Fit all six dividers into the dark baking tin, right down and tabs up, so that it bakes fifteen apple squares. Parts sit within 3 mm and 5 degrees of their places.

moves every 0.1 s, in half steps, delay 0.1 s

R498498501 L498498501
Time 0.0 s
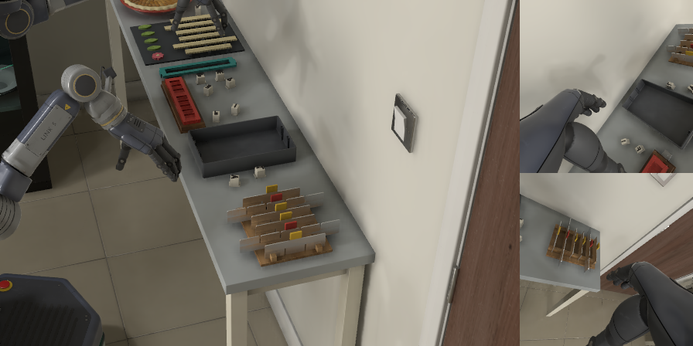C539 R444779603500600500599500490096t515488623i521606624m504606625r487607622l472604602e373771559 L464763723500600500401500511096t515512623i521394624m504394625r487393622l472396602e400756779

B502497500
B507490500
L499500496 B513481500
R501504491 B520472500
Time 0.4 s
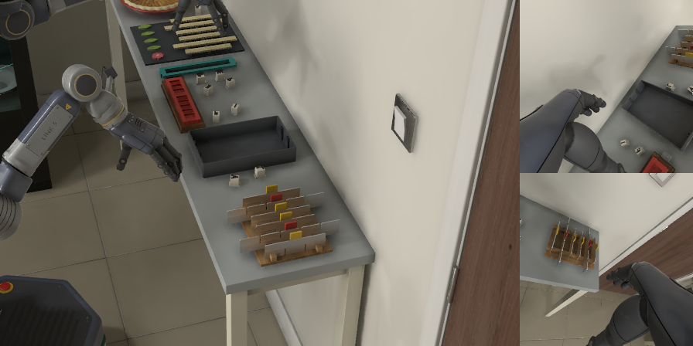C539 R447778599500600499599500490096t515488623i521606624m504606625r487607622l472604602e375771554 L467763718500600499401500511096t515512623i521394624m504394625r487393622l472396602e403756774

B525463499
B530457499
B533452500
B535449500
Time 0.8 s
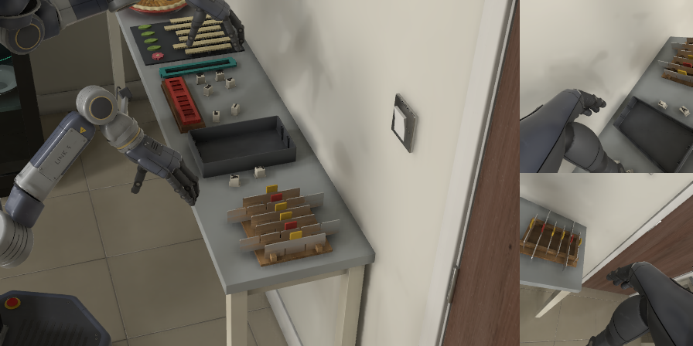C539 R459779576500600500599500489096t515488623i521606624m504606625r487607622l472604602e386771534 L479763696500600500401500511096t515512623i521394624m504394625r487393622l472396602e414756754

B536448500
B535449499
B534451499
B531455500
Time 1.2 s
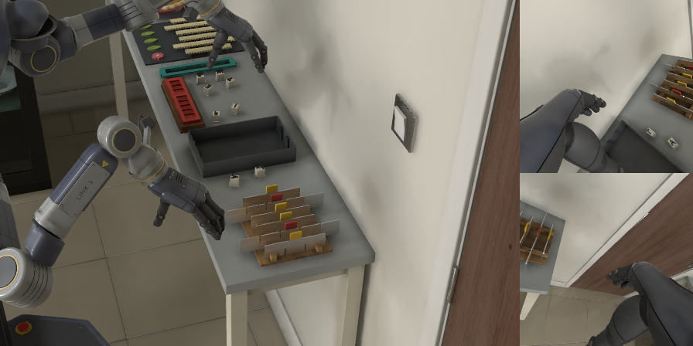C539 R470779554500600500599500489096t515488623i521606624m504606625r487607622l472604602e399771509 L491763674500600500401500511096t515512623i521394624m504394625r487393622l472396602e428756729

B527461500
B522468500
B517476500
B510485500
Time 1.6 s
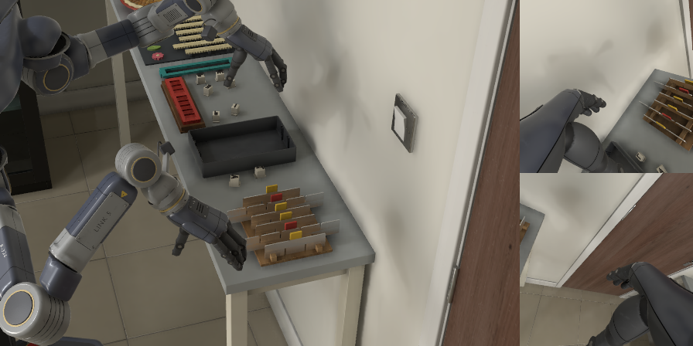C539 R479779537500600500599500489096t515488623i521606624m504606625r487607622l472604602e408771493 L500763656500600500401499511096t515512623i521394624m504394625r487393622l472396602e436756714

hold
hold
hold
hold
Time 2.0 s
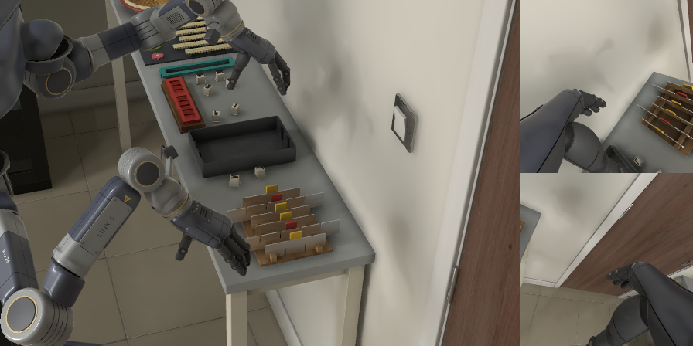C539 R479778537500600500599500489096t515488623i521606624m504606625r487607622l472604602e408771492 L500763657500600500401500511096t515512623i521394624m504394625r487393622l472396602e437756712

hold
hold
hold
hold
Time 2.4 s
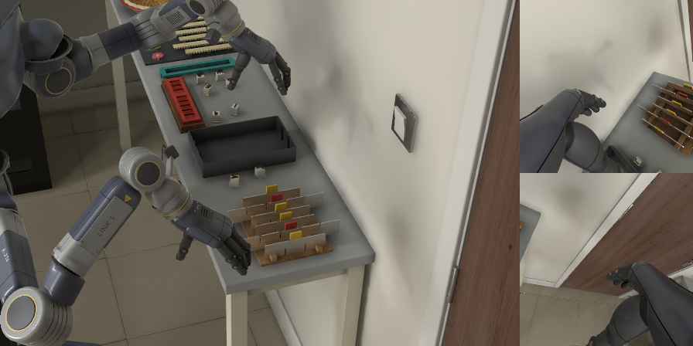C539 R480779536500600500599500489096t515488623i521606624m504606625r487607622l472604602e408771492 L500763656499600500401499511096t515512623i521394624m504394625r487393622l472396602e437756712

hold
hold
hold
Lr500502500
Li501500500m501500500r500520501l501508504
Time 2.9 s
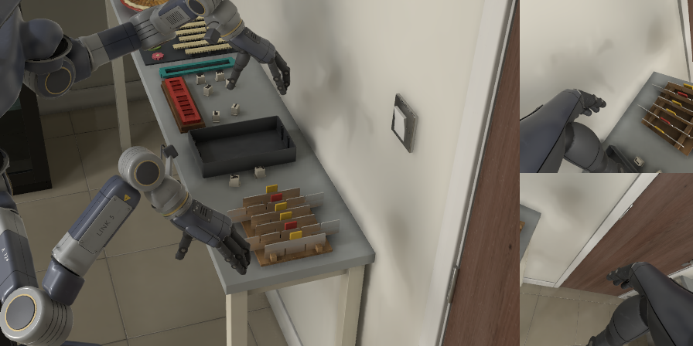C539 R479779537500600500599500489096t515488623i521606624m504606625r487607622l472604602e408771492 L500763657500600500401500511096t515512623i521394624m504394625r487393622l472396602e437756712

Li502500500r501551487l503537506
Li502500500m502500500r502562457l507561486
Lr502541448l506553460
Lr502514463l505526456
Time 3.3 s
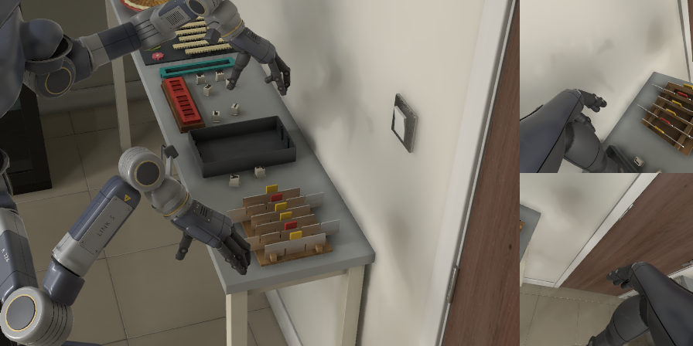C539 R479779537500600500599500489096t515488623i521606624m504606625r487607622l472604602e408771492 L500763657500600500401500511096t515512623i523395624m506394625r489455594l476449600e437756712

Lr501501487
hold
L497500499t500496501i501507501m500504500r500500496l500499495
L501508491500506500500t500488501i501515501m500512500
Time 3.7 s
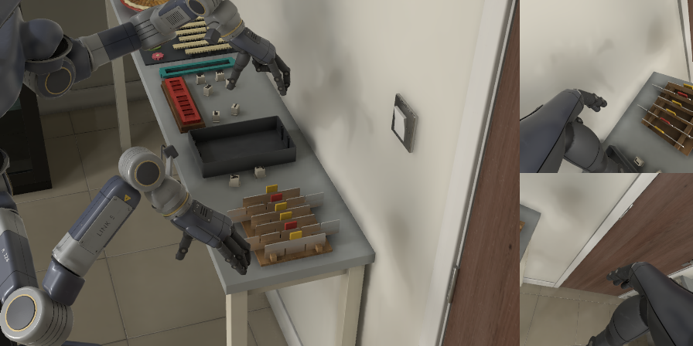C539 R479779537500600500599500489096t515488623i521606624m504606625r487607622l472604602e408771492 L500763657500600500401500511096t515511623i523397625m506395625r490460569l479462562e437756712

L505516481499514498500i500514501m500512500
L509524473499520498500t500487500i500511500m500512500
L511530466499524498500t500488500i500511500m500512500
L512534463497526497500t500487500i500511500m500512500
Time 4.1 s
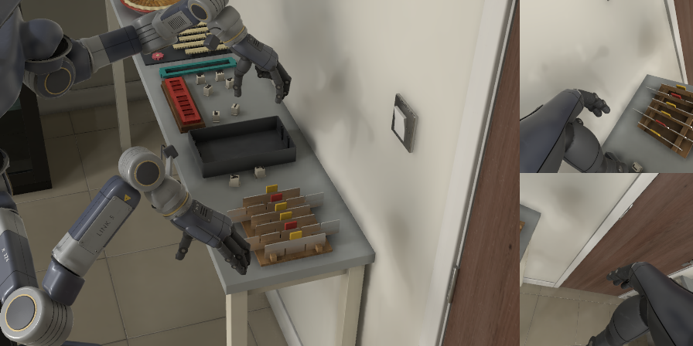C539 R479779537500600500599500489096t515488623i521606624m504606625r487607622l472604602e408771492 L502768651500600500403500525068t515495624i524414626m506411625r490460566l479461560e438761710

L512534463497528497500t500487500i500511500m500512500
L512532463499528498500t500489500i500512500m500512500
L514532463499526498500t500490500i500513500m500512500
L514534463497526497500t500491500i500513500m500512500
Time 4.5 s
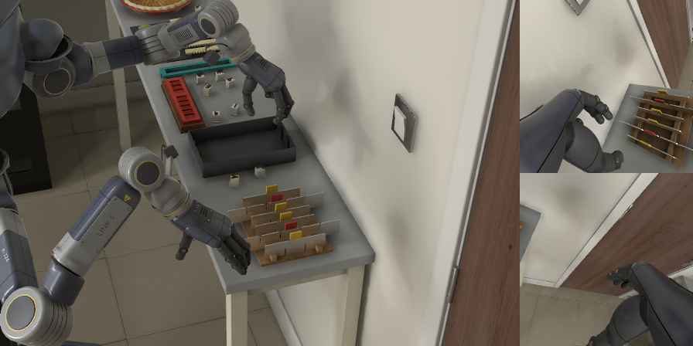C539 R479779537500600500599500489096t515488623i521606624m504606625r487607622l472604602e408771492 L506776642501600498411502545038t515481624i524429626m506426625r490460566l479461560e441767706

L512534463497526497500t500491500i500506500m500512500e507522484
L512534463499526498500t500490500i500506500m500505500
L512534463499528498500t500492500m500505500
L512532463497528497500t501492498i499508498m500505498r500500499l500500499
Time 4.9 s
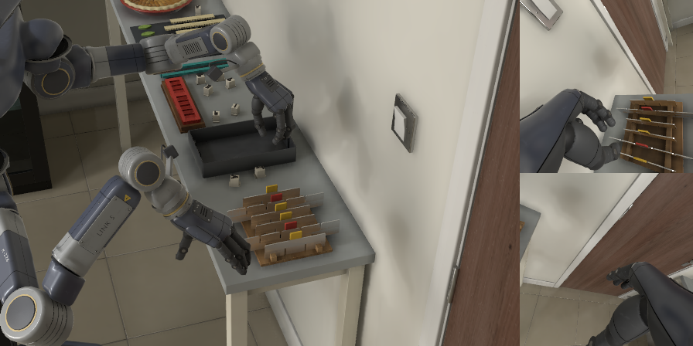C539 R479779537500600500599500489096t515488623i521606624m504606625r487607622l472604602e408771492 L509784634502600496422504563017t515470624i524438626m506436626r490460566l479461560e443772702

L512532463497526497500t500499500i500501500m500503500r499500500
L512534463497526497500t500493498i499503499m500503499r500500499
L512534463499526498500t501485495i499506497m500506497r500500498l500500498
L514532465499526498500t499501501i500498500m500499500r500500501l500500501
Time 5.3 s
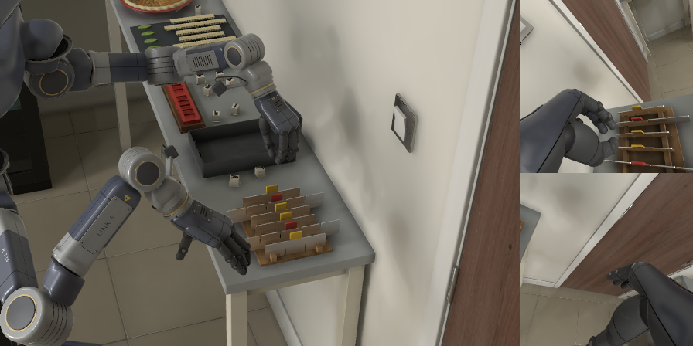C539 R479779537500600500599500489096t515488623i521606624m504606625r487607622l472604602e408771492 L512791626503600494435506576007t516464623i523442625m506441625r490460565l479461559e445776696

L512532463497526497500t499506502
L512534463497526497500
L512534465499526498500
L512534465499526498500
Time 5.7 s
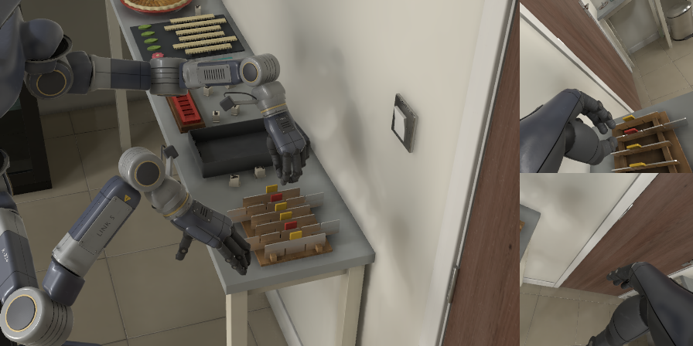C539 R479779537500600500599500489096t515488623i521606624m504606625r487607622l472604602e408771492 L516800617503600492454508589012t515466624i523440625m506439625r490460566l478461560e448779689

L511536468497524497500
L509542473497520497500e510506470
L505544479499516498500
L502538489499510498500
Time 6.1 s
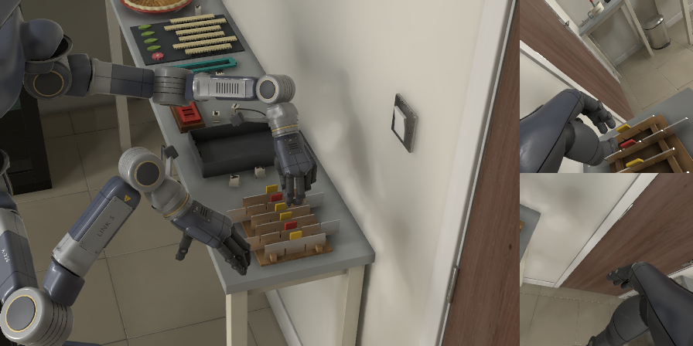C539 R479779537500600500599500489096t515488623i521606624m504606625r487607622l472604602e408771492 L518808611503600491468510594012t515466624i523439625m506439625r490460566l478461560e450781682

L500532496500504500500
L499524498500502500500
L497514499
L498506501
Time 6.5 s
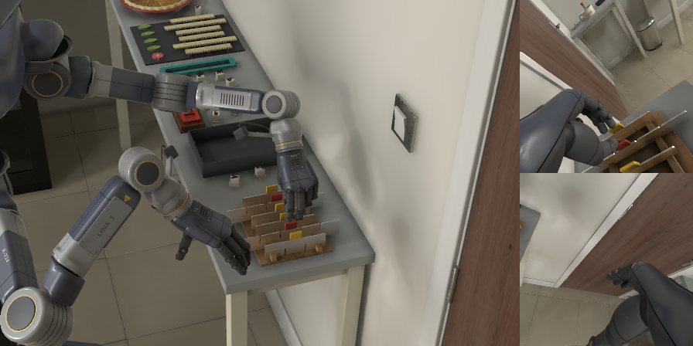C539 R479779537500600500599500489096t515488623i521606624m504606625r487607622l472604602e408771492 L519815609502600490472510595012t515466624i523439625m506439625r490460566l478461560e450783680

hold
hold
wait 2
L496498501
L494496502
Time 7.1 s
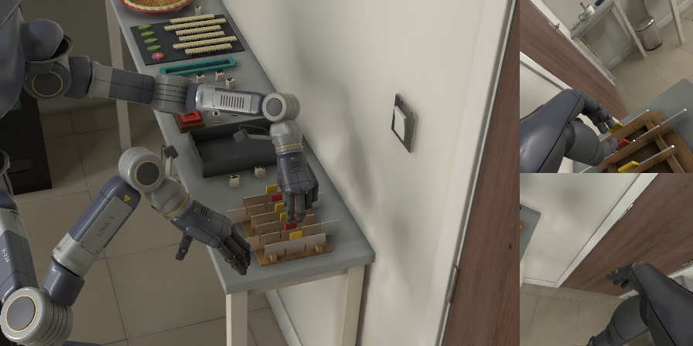C539 R479779537500600500599500489096t515488623i521606624m504606625r487607622l472604602e408771492 L519815609503600490471510595012t515466624i523439625m506439625r490460566l478461560e450783680

hold
hold
hold
L500510506
L502522512
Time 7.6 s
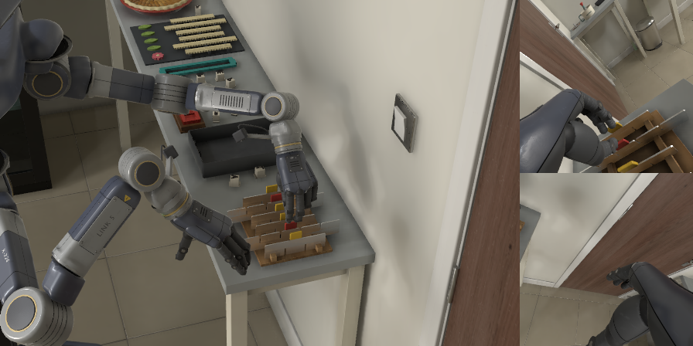C539 R479779537500600500599500489096t515488623i521606624m504606625r487607622l472604602e408771492 L519816610503600491471510595012t515466624i523439625m506439625r490460566l478461560e449784681

L502526510500498500500
L500526506
L499522503
L496514501
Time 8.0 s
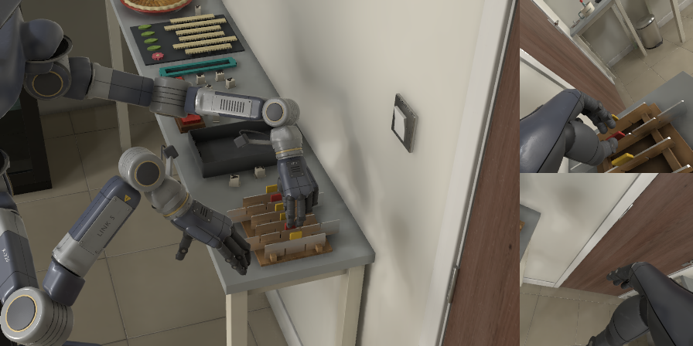C539 R479779537500600500599500489096t515488623i521606624m504606625r487607622l472604602e408771492 L520822611502600491470510595012t515466624i523439625m506439625r490460566l478461560e448786680

L496506501
hold
L498498501
hold
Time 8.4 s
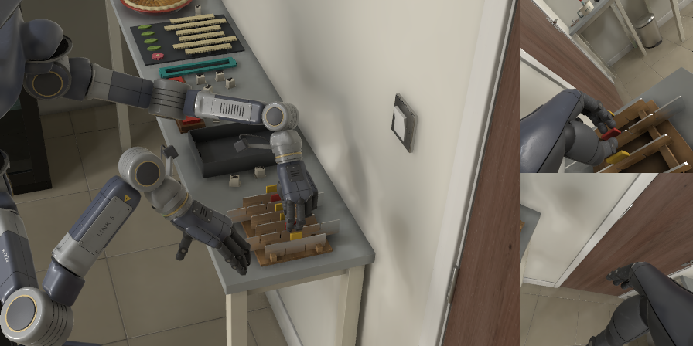C539 R479779537500600500599500489096t515488623i521606624m504606625r487607622l472604602e408771492 L519823611503600491471510595012t515466624i523439625m506439625r490460566l478461560e448787680

Lt500496500i500503500m500503500
Li500504500m500504500
Lt500496500i500505500m500504500
Lt500496500i500505500m500504500
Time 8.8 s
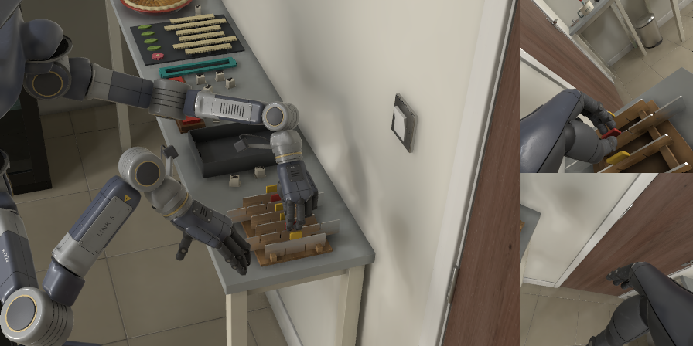C539 R479779537500600500599500489096t515488623i521606624m504606625r487607622l472604602e408771492 L519823611503600491471510595005t515463624i523443625m506443625r490460566l478461560e448787680

Lt500496500i500505500m500504500
Lt500501500i500501500m500504500
Lt501496498i499503499m500501499r500500499l501500499
Lt502486495i499506497m500504497r500500498l501500498
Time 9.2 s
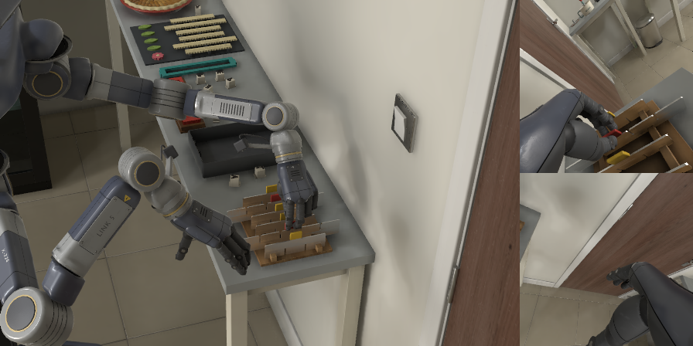C539 R479779537500600500599500489096t515488623i521606624m504606625r487607622l472604602e408771492 L519823611503600491471510595002t515463624i523446626m506445625r490460566l479461560e448787680

Lt503477491i498509496m499507495r500500497l501500497
Lt502477491i498510496m499509496r500500497
Lt502479491m499509495r500500497l501500497
Li497511495r500500497
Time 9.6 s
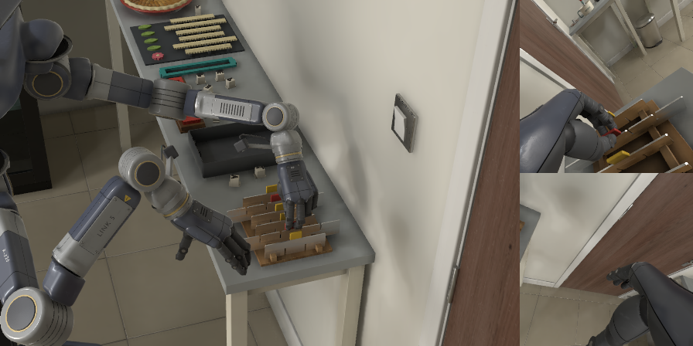C539 R479779537500600500599500489096t515488623i521606624m504606625r487607622l472604602e408771492 L519823611503600491471510595000t515460624i524446625m505445625r490460563l479461557e448787680

Lm500510495r500500497l500500498
Lr500500497l500500498
hold
Lr500499498l502501501
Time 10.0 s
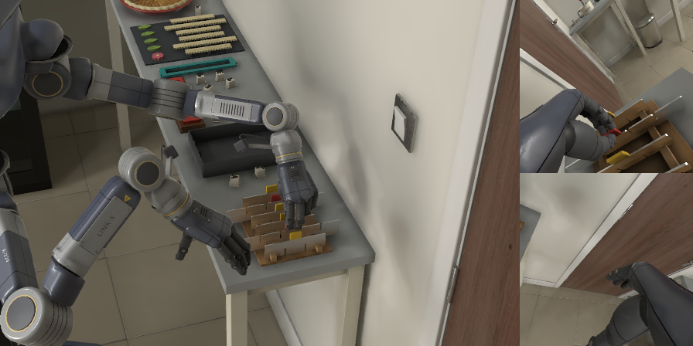C539 R479779537500600500599500489096t515488623i521606624m504606625r487607622l472604602e408771492 L519823611503600491471510595000t515460624i523446625m506445625r490460559l480461555e448787680

hold
hold
Ll501501502
hold
Ll501501502
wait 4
L498474501
L498444501e512470504
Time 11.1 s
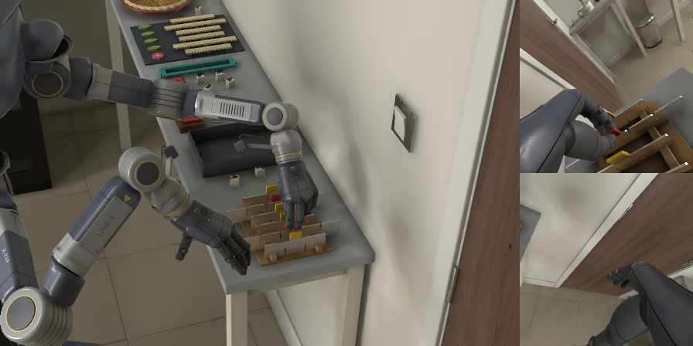C539 R479779537500600500599500489096t515488623i521606624m504606625r487607622l472604602e408771492 L520821611503600491471510595000t515460624i523445625m506445625r490460559l480463557e448786680

L496418501e515458505
L494404507e515454505
L488412530e506462521
L480436559
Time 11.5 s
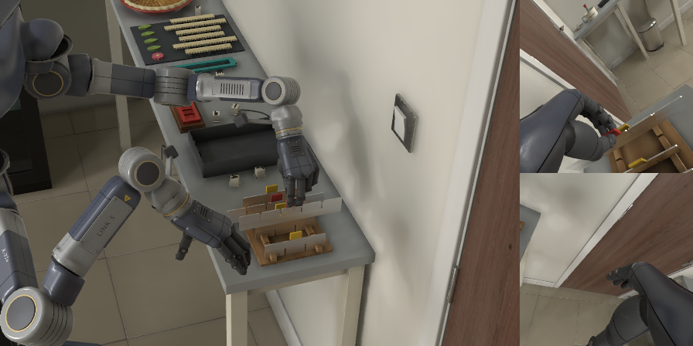C539 R479779536500600500599500489096t515488623i521606624m504606625r487607622l472604602e408771492 L518802614503600491471510595000t515460624i523445625m506445625r490460559l480463557e451777684

L472468584499500498500
L468492596
L466504601502500499500
L465506599e458516557
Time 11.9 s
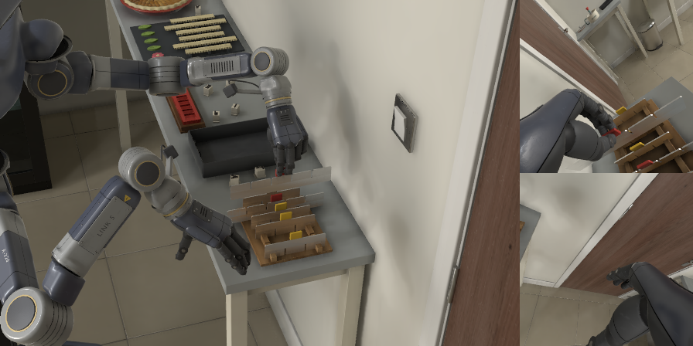C539 R479779537500600500599500489096t515488623i521606624m504606625r487607622l472604602e408771492 L512798634504599491471510595000t515460624i523445625m506445625r490460559l480463557e443781697

L465506599e455512556
L465506599e454514548
L465506599502500499500e454514543
L465506599e455512539
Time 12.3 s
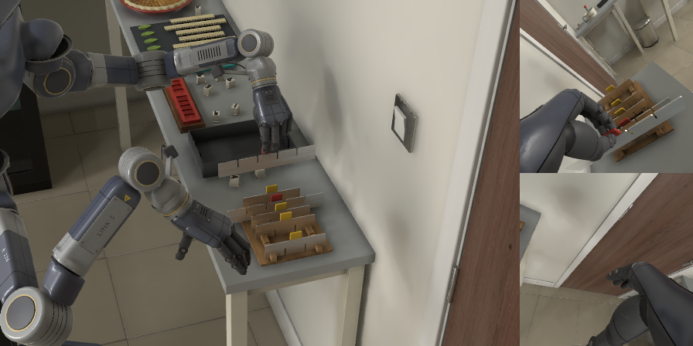C539 R479779537500600500599500489096t515488623i521606624m504606625r487607622l472604602e408771492 L505800656505600492470510595000t515460624i523445625m506445625r490460559l480463557e432784709

L465504599e455510534
L467504598499502498500e458506531
L466506596e460502530
L466506595502500499500
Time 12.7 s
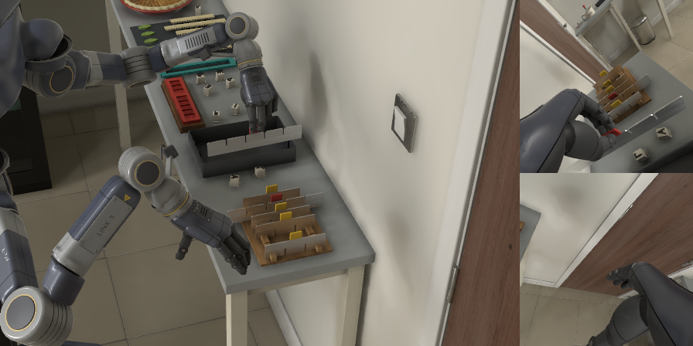C539 R479779537500600500599500489096t515488623i521606624m504606625r487607622l472604602e408771492 L497801678506599491471510595000t515460624i523445625m506445625r490460559l480463557e422786717

L471514580
L480522559
L489526534
L494522513
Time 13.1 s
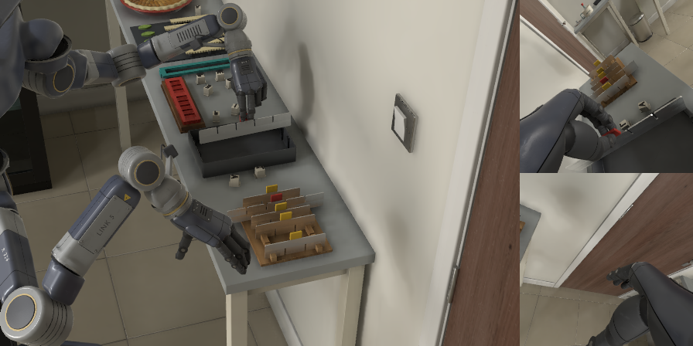C539 R479779537500600500599500489096t515488623i521606624m504606625r487607622l472604602e409771492 L493806692507599492471510595000t515460624i523445625m506445625r490460559l480463557e416788719

L496512501
hold
hold
L497498499
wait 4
L497508497503500497500
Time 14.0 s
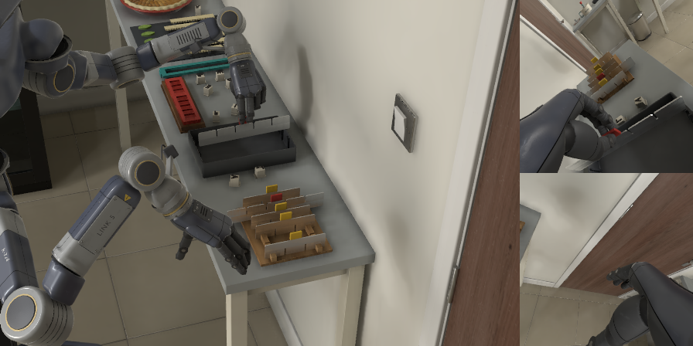C539 R479779537500600500599500489096t515488623i521606624m504606625r487607622l472604602e409771492 L493808693506599492471509595000t515460624i523445625m506445625r490460559l480463557e415789719

L496516495504498494500
L497520497502498495500
L496520500
L495516498
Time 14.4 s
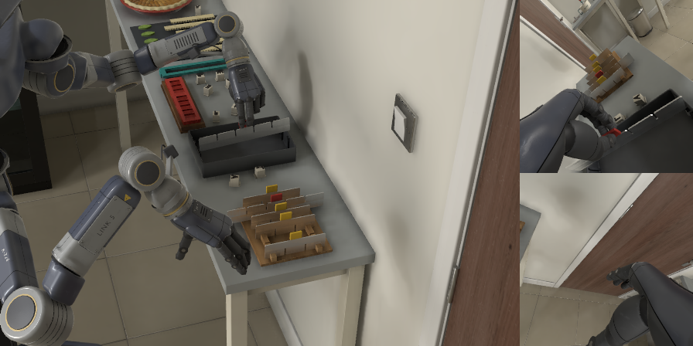C539 R479779537500600500599500489096t515488623i521606624m504606625r487607622l472604602e409771492 L492812692509599494470508595000t515460624i523445625m506445625r490460559l480463557e413792718

L495516498e494504500
L495516498
L497518499499500503500
L501522502498500507500
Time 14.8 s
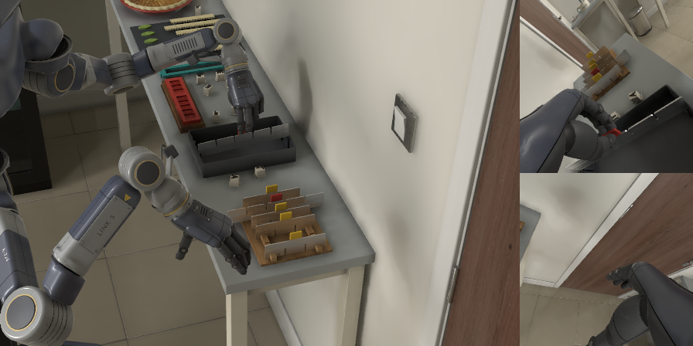C539 R479779537500600500599500489096t515488623i521606624m504606625r487607622l472604602e409771492 L492816692509599494470509595000t514460624i523446625m506445625r490460559l480463557e412794718

L503526501499502509500
L502528499498502507500
L502524499498500505500
L500518500
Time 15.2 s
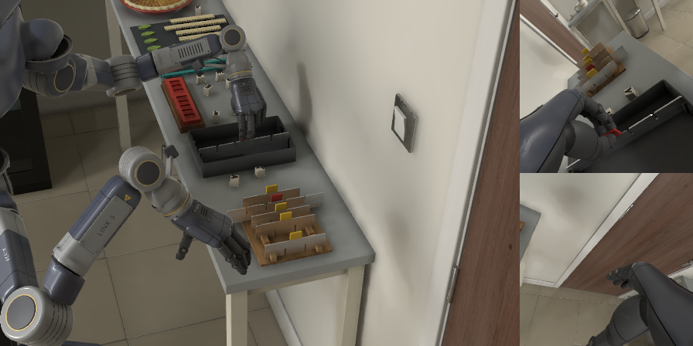C539 R479779537500600500599500489096t515488623i521606624m504606625r487607622l472604602e408771492 L493822692503600492470508595000t514460624i523446625m506445625r490460559l480463557e414794716

L497512499
L497506499
hold
hold
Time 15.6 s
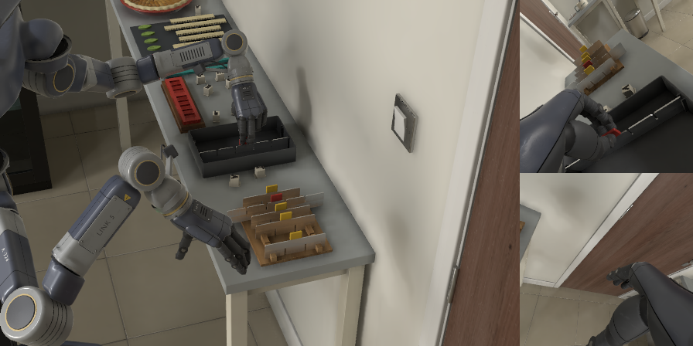C539 R479779537500600500599500489096t515488623i521606624m504606625r487607622l472604602e409771492 L493824692503600492470508595000t514460624i523446625m506445625r490460559l480463557e414795716

Lt502485494i499508497m499507497l500501501
Lt501495498i500503499m500503499
Lt500501500i500499500m500499500l500499500
Lt500502500i500498500m500498500l500499499
Lt500503500i500496500m500496500
Ll501500500
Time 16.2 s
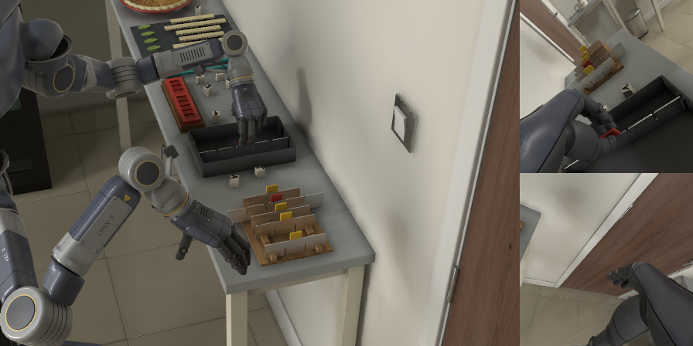C539 R479779537500600500599500489096t515488623i521606624m504606625r487607622l472604602e409771492 L493824692503600492470508595005t514463624i523443625m506443625r490460558l479463557e414795716

hold
Lt500502500m500499500r500500502l500499501
L497494499i500499500m500499500r500500504
L498474501t501502500r500501504
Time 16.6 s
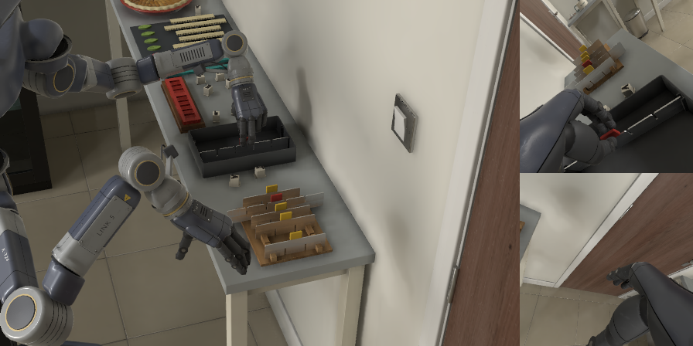C539 R479779537500600500599500489096t515488623i521606624m504606625r487607622l472604602e408771492 L493823692503600492470508595010t514466624i523441625m506440625r490460561l479462558e414795716

L500452496i501499500r500502503l500499501
L506442472r500500502e519474505
L516444447m500499500r500500502
L523466425l500500501
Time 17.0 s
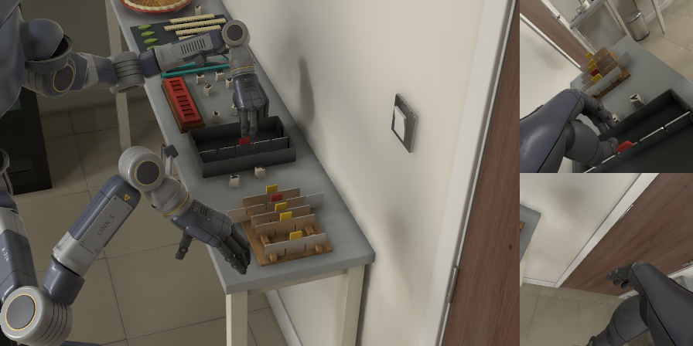C539 R479779537500600500599500489096t515488623i521606624m504606625r487607622l472604602e409771492 L495813687503600492470508595011t515466624i524440625m506440625r491461564l479461558e418790717

L528488410r500500502
L530500405
L530500405497500499500e538498470
L528500406r500499501e540494470
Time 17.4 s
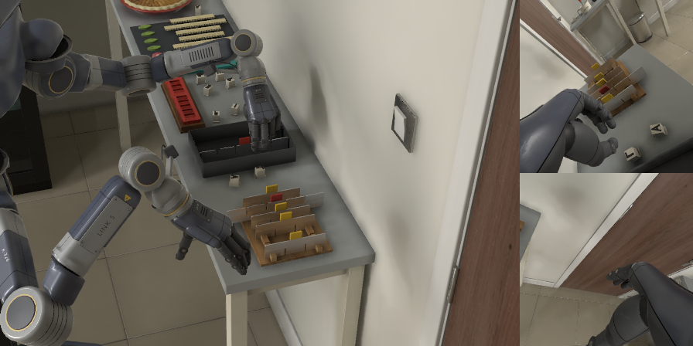C539 R479779537500600500599500489096t515488623i521606624m504606625r487607622l472604602e409771492 L503812663503600491470509595012t515466624i524440625m506439625r491461566l479461559e426790711

L528498406e542492465
L528498406
L527500408
L524504422
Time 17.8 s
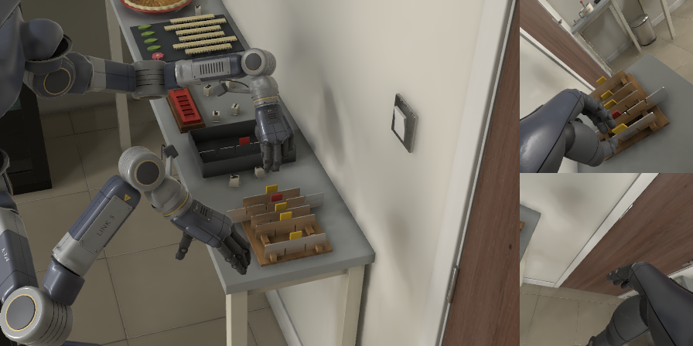C539 R479779537500600500599500489096t515488623i521606624m504606625r487607622l472604602e408771492 L509812645502600491470509595012t515466624i524440625m506439625r491460566l479461559e436788702

L519508439
L510514464
L502516484
L500510496
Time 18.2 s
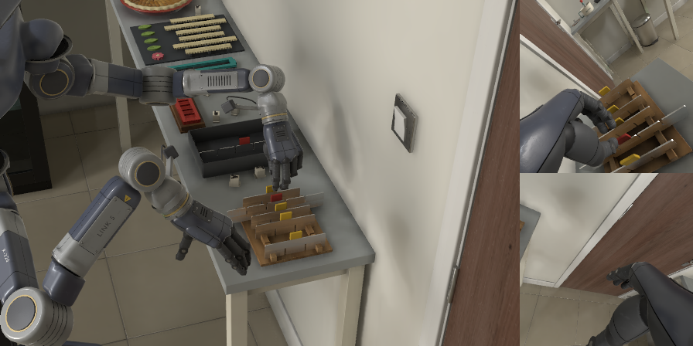C539 R479779537500600500599500489096t515488623i521606624m504606625r487607622l472604602e408771492 L512815635503600491470509595012t515466624i524440625m506439625r491460566l479461559e439789696

hold
L496500501
hold
L498500501
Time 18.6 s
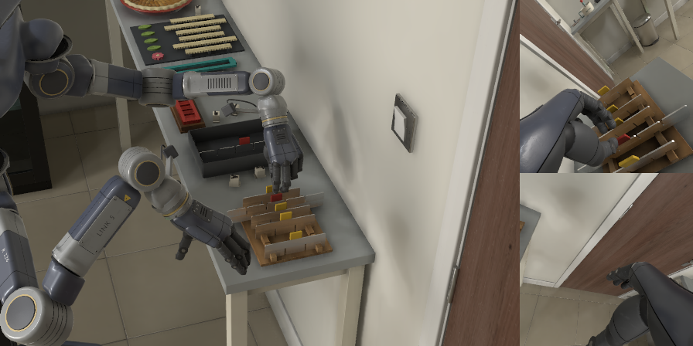C539 R479779537500600500599500489096t515488623i521606624m504606625r487607622l472604602e408771492 L512815635503600491470509595012t515466624i524440625m506439625r491460566l479461559e439789696

L496510501498500501500
L494520502
L496524501e494506502
L498524501
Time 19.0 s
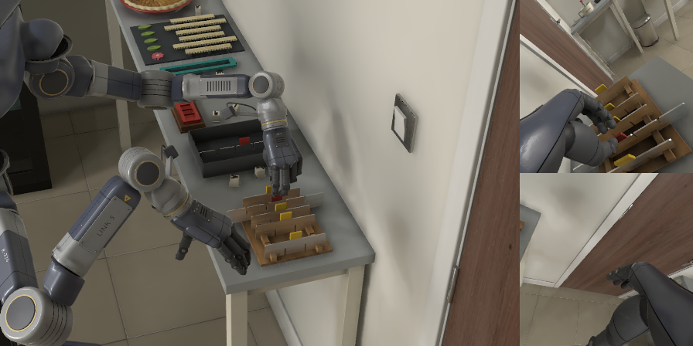C539 R479779537500600500599500489096t515488623i521606624m504606625r487607622l472604602e408771492 L512819635502600490470510595012t515466624i524440625m506439625r491460566l479461559e438791697

L498518501
L497514499
hold
hold
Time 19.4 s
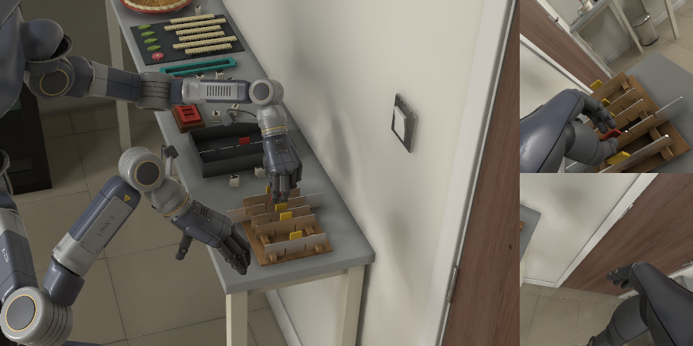C539 R479779537500600500599500489096t515488623i521606624m504606625r487607622l472604602e408771492 L512823635502600490470510595012t515466624i524440625m506439625r491460566l479461559e438792696

hold
Lt500497500i500504500m500504500
hold
Li500505500m500504500
Lt500497500i500505500m500504500
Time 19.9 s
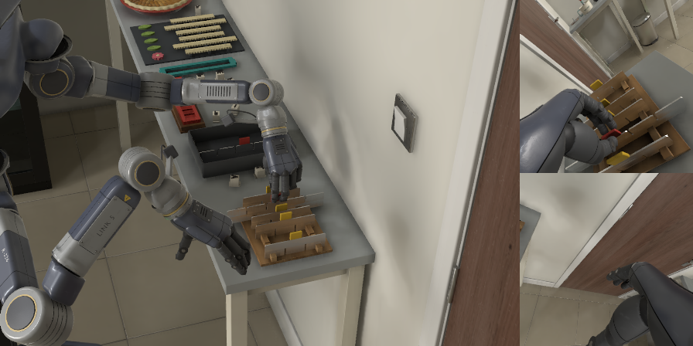C539 R479779537500600500599500489096t515488623i521606624m504606625r487607622l472604602e408771492 L512823635502600490470510595005t515464624i524444625m506443625r491460566l479461559e438792696

Li500505500m500504500
Lt500501500i500502500m500504500
Lt500499500i499502499m500500499
Lt501491497i498505498m500503498r499500498l500499499
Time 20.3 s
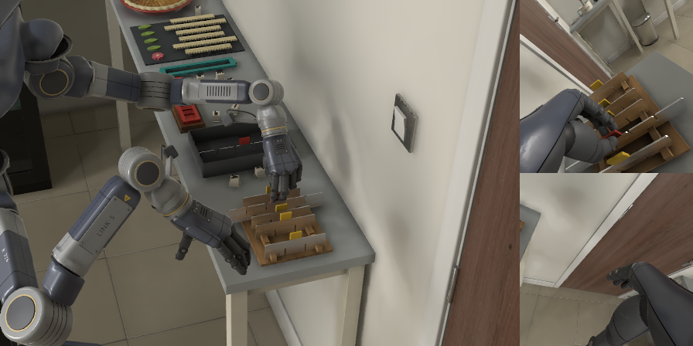C539 R479779537500600500599500489096t515488623i521606624m504606625r487607622l472604602e408771492 L512823635502600490470510595003t515464624i524447625m506446625r491460566l479461559e438792696

Lt502481494i498508497m499506497r500500497l501499498
Lt502478491i497510496m499509496r500500497l501499497
Li497511495m499509495r500500497
Li497512495m499510495r500500497l500500498
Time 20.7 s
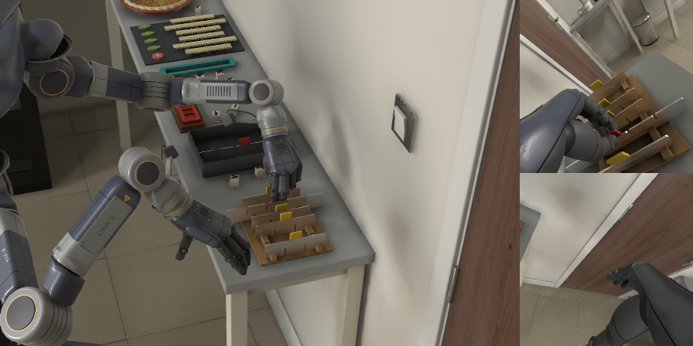C539 R479779537500600500599500489096t515488623i521606624m504606625r487607622l472604602e408771492 L512823635502600490470510595000t515461624i523447625m506446625r490460563l479460556e438792696

Lr500500497l500500498
Lr500500497l500500498
hold
Lr500500498l502501501
hold
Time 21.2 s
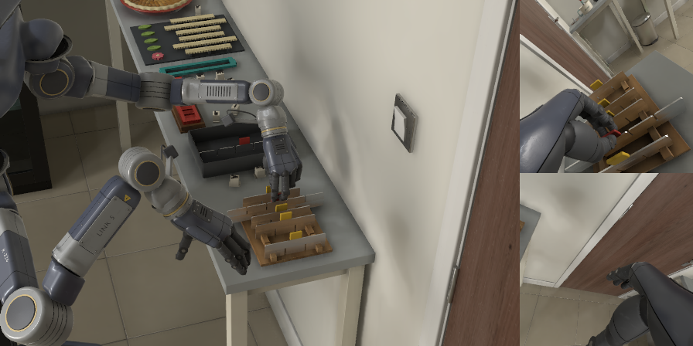C539 R479779537500600500599500489096t515488623i521606624m504606625r487607622l472604602e408771492 L512823635502600490470510595000t515462624i523447625m505447625r491460559l480462556e438792696

hold
Ll501501502
hold
Ll501501502
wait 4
L498474501
L498446501
L496420501
